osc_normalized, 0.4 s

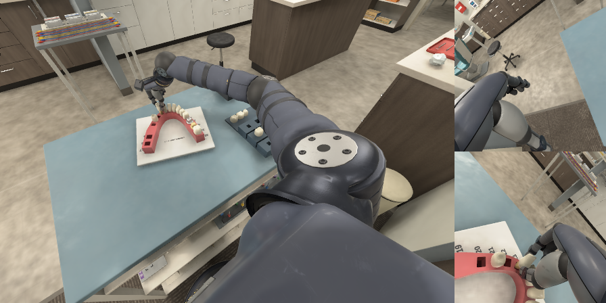R 690 -364 89, 0 0 -100, 100 2 0, 6, tips 15 32 124, 17 60 126, 6 45 63, -10 43 56, -22 42 51. L 460 240 310, 0 0 -100, -100 0 0, 96, tips 15 12 123, 21 -106 124, 4 -106 125, -13 -107 122, -28 -104 102. Base. Head -52 52. Camera 97 -59 563, 38 -48 -79, -78 -62 0

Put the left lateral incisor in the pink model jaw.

[-0.001, 0.001, -0.059, 0.000, 0.000, 0.000, 1.00, 0.000, 0.000, 0.000, 0.000, 0.000, 0.000, 0.000, 0.000, 0.000, 0.000, 0.000, 0.000, 0.000, 0.000, 0.000, 0.000, 0.000, 0.000, 0.000, 0.000, 0.000, -1.00, 0.000, 0.000, 0.000, 0.000, 0.000, 0.000, 0.000, 0.000, 0.000, 0.000, 0.000, 0.000, 0.000, 0.000, 0.000, 0.000, 0.000, 0.000, 0.000, 0.000]
